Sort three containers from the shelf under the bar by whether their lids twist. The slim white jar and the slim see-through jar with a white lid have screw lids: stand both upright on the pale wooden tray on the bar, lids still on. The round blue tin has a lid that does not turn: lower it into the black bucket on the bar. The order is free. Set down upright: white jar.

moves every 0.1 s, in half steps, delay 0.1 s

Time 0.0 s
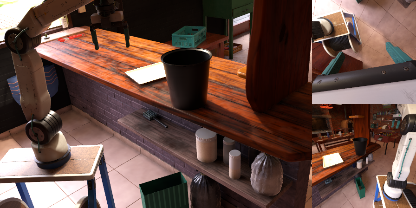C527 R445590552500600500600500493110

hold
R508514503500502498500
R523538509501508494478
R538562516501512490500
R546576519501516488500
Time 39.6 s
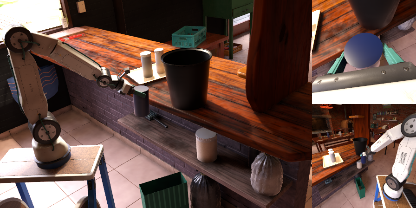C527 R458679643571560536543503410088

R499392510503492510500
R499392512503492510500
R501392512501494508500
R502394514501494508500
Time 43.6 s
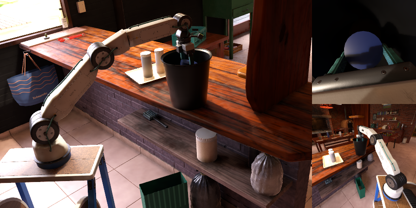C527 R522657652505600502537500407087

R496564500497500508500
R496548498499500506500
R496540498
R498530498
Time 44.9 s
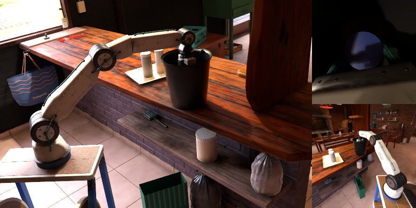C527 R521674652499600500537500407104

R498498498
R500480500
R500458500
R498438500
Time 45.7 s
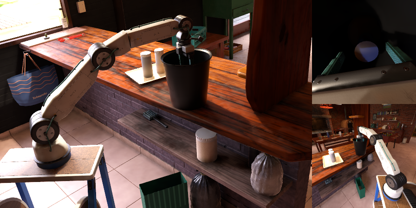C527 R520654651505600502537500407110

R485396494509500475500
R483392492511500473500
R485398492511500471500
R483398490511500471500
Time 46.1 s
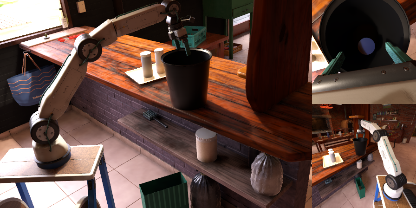C527 R517631650524597510537500407110

R483408492511500473500
R485422494509500475500
R487436495508500479500
R494466497
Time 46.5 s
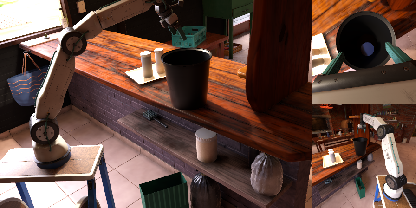C527 R514612648542589517537500407110

hold
hold
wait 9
R500498500
hold
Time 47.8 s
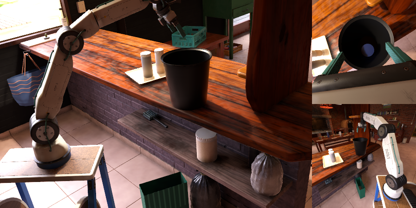C527 R513609648544588518537500407110

hold
hold
hold
hold
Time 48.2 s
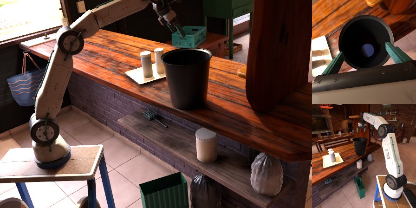C527 R513609648544588518537500407110

done
